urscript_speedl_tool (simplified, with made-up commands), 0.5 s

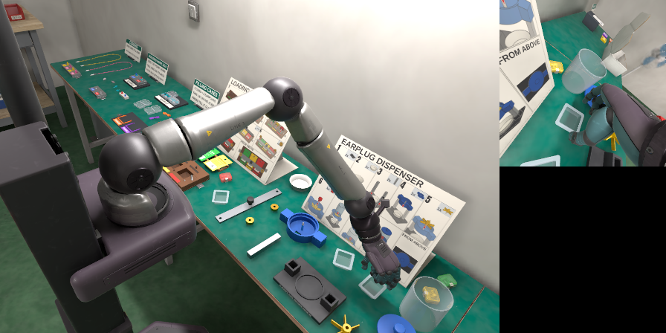R 400 815 558, 0 100 0, 64 0 -77, 44, tips 15 6 124, 15 87 125, 6 44 74, -10 40 66, -21 39 60. Base. Camera 1683, 3 62 79, 100 -5 0

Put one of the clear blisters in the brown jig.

speedl(in_tool([0.001, -0.001, 0.002, 0.00, 0.01, 0.00]), a=5)
rq_move(138)
set_thumb([0.000, 0.000, 0.000])
set_index([0.000, 0.000, 0.000])
set_middle([0.000, 0.000, 0.000])
set_ring([0.000, 0.000, 0.000])
set_little([0.000, 0.000, 0.000])
set_base([0.000, 0.000, 0.000])
